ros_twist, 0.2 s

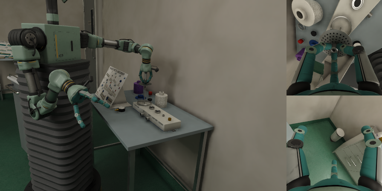R 496 -275 238, 88 -12 -46, -11 -99 5, 142, tips 0 -82 147, 71 41 147, -71 41 147. L 464 405 226, -7 21 -97, 33 -92 -23, 16, tips 0 15 145, 14 -8 145, -15 -8 146. Base. Camera 957 -920 547, -34 89 -29, 93 37 5

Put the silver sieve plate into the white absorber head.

right_twist: {linear: {x: 0.000, y: 0.000, z: 0.000}, angular: {x: 0.00, y: 0.00, z: 0.00}}
right_gripper: {position: 0.142}
right_thumb: {thumb_x: 0.000, thumb_y: 0.000, thumb_z: 0.000}
right_index: {index_x: 0.000, index_y: 0.000, index_z: 0.000}
right_middle: {middle_x: 0.000, middle_y: 0.000, middle_z: 0.000}
left_twist: {linear: {x: 0.005, y: -0.004, z: -0.045}, angular: {x: -0.12, y: 0.01, z: 0.00}}
left_gripper: {position: 0.001}
left_thumb: {thumb_x: 0.000, thumb_y: 0.005, thumb_z: 0.002}
left_index: {index_x: 0.011, index_y: -0.006, index_z: 0.003}
left_middle: {middle_x: -0.012, middle_y: -0.009, middle_z: 0.005}
cmd_vel: {linear: {x: 0.000, y: 0.000}, angular: {z: 0.00}}
